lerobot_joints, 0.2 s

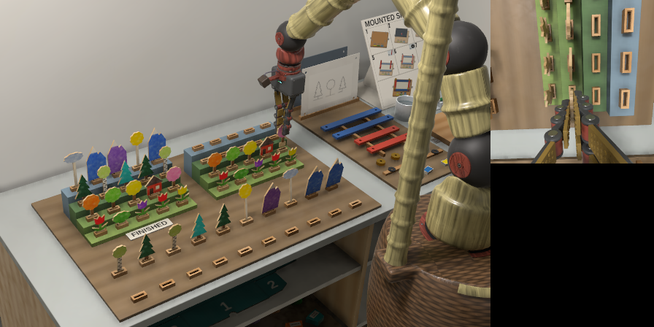R joints -19 29 25 81 1 45 89, 635 205 120, -1 0 -100, 95 33 -1, 3. Torso joints 258. Base. Camera -1031 849 1155, 80 -26 -55, -28 -96 4
{"j1.pos": -18.5, "j2.pos": 28.5, "j3.pos": 25.0, "j4.pos": 81.5, "j5.pos": 0.6, "j6.pos": 45.0, "j7.pos": 89.0, "grip.pos": 2, "t1.pos": 257.8, "forward.pos": 0.0, "left.pos": 0.0, "turn_left.pos": 0.0}

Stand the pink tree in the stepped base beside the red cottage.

{"j1.pos": -18.5, "j2.pos": 28.6, "j3.pos": 25.1, "j4.pos": 81.4, "j5.pos": 0.6, "j6.pos": 44.7, "j7.pos": 89.0, "grip.pos": 0, "t1.pos": 257.9, "forward.pos": 0.1, "left.pos": -0.1, "turn_left.pos": 0.0}
